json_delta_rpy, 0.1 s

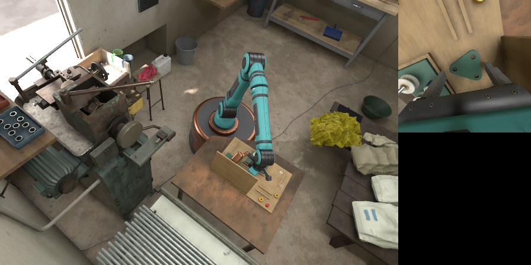R 572 423 845, 0 0 -100, 99 -17 0, 90. Base. Camera 1303 383 2077, -52 -25 -82, -58 80 13

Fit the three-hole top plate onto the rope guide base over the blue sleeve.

{"arm": {"position": {"x": -0.1, "y": 0.4, "z": -5.8}}}
